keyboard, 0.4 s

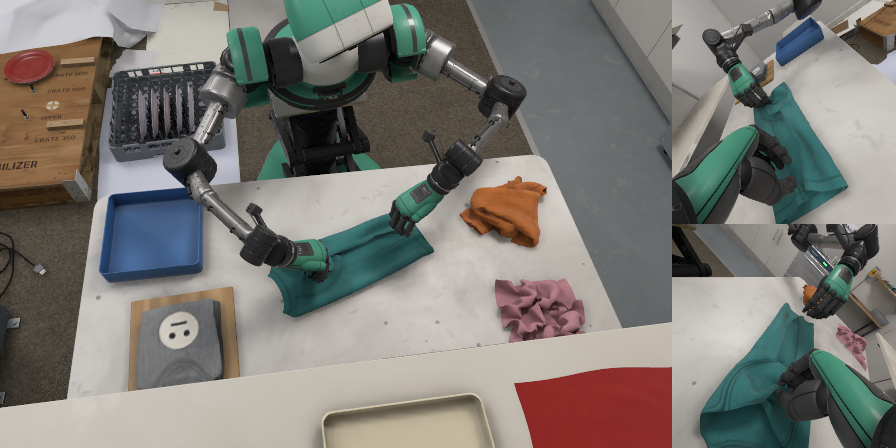R -44 1051 541, 0 100 0, 92 1 38, 0, tips 17 46 121, 20 60 126, 3 52 124, -13 50 122, -28 52 109. L 183 1023 656, 0 100 0, 90 0 44, 16, tips 15 -31 124, 21 -62 126, 4 -62 126, -13 -62 122, -28 -64 110. Base. Camera 1093, 1 85 53, 100 -2 0

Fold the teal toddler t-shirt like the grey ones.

R> d4 f1 s7 q1 L> x1
